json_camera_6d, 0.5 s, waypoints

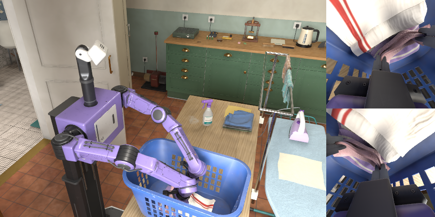R 54 509 1411, -30 70 65, 30 72 -63, 5. L 105 451 1503, -33 73 60, -89 -3 -46, 5. Base. Camera 2032, -1 -85 -53
{"right": {"position": [0.054, 0.509, 1.411], "rotation": [0.905, 0.000, 0.425, 0.297, 0.715, -0.632], "gripper": 0.005}, "left": {"position": [0.105, 0.451, 1.503], "rotation": [0.314, 0.683, -0.660, -0.889, -0.032, -0.457], "gripper": 0.005}, "base": [0.000, 0.000, 0.000]}

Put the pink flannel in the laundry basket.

{"right": {"position": [0.069, 0.511, 1.403], "rotation": [0.911, -0.017, 0.412, 0.304, 0.702, -0.643], "gripper": 0.000}, "left": {"position": [0.120, 0.452, 1.497], "rotation": [0.321, 0.665, -0.675, -0.895, -0.020, -0.445], "gripper": 0.000}, "base": [0.000, 0.000, 0.000]}
